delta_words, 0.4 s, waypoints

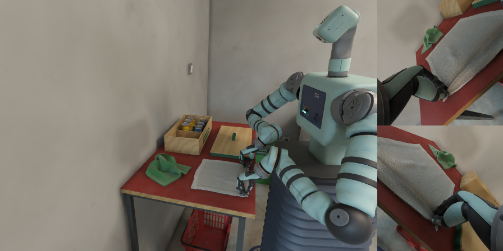R 279 549 933, -1 100 0, -96 0 28, 0, tips 12 30 105, 18 43 106, 4 43 105. L 222 549 721, 0 100 1, 96 0 -28, 0, tips 13 -30 105, 18 -41 105, 4 -41 105. Base. Camera 564, 0 34 94, 100 0 0

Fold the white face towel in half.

R left 3 up 4 away 1 ccw 1 close 1t506538477i497475485m501487492 L left 4 up 3 away 1 tipaway 0t505460476i497527484m501512493 B500500500
